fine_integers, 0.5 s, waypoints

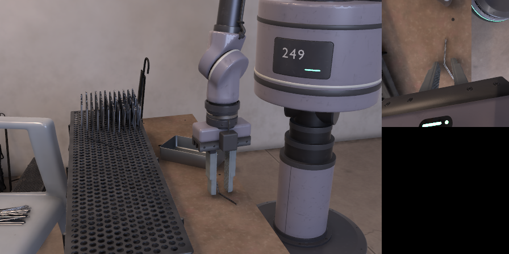R 464 -61 19, 0 0 -100, -76 65 0, 26. Camera 1211 302 465, -81 -47 -35, -50 86 0
46430,-6104,1870,13148,-28515,-40,2634

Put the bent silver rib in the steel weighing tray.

46419,-6098,1202,13168,-28546,-5,38
